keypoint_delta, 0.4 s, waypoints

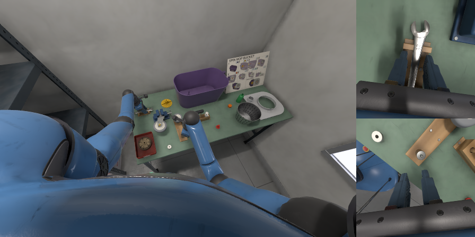R 50 699 319, -6 99 12, 33 -9 94, 24. L -278 823 583, 29 95 9, 28 0 -96, 32. Base. Camera 853, 0 85 52, 100 0 0

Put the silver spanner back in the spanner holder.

R500500500 L501468495 B500500500
